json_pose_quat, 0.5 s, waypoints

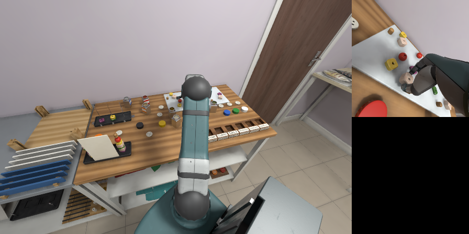R 534 -480 895, -8 -11 -99, 81 -58 0, 15, tips 16 25 124, 16 66 125, 6 43 69. Base. Head -42 44. Camera 1 118 1521, 54 -48 -69, -67 -74 0
{"arm": {"position": [0.534, -0.480, 0.895], "rotation": [0.029, 0.887, 0.457, -0.063], "gripper": 0.015, "thumb": [0.016, 0.025, 0.124], "index": [0.016, 0.066, 0.125], "middle": [0.006, 0.043, 0.069]}, "base": [0.000, 0.000, 0.000], "head": [-0.731, 0.767]}

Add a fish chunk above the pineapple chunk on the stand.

{"arm": {"position": [0.570, -0.411, 0.938], "rotation": [0.034, 0.859, 0.507, -0.061], "gripper": 0.001, "thumb": [0.016, 0.032, 0.123], "index": [0.016, 0.059, 0.123], "middle": [0.006, 0.043, 0.066]}, "base": [0.000, 0.000, -0.001]}
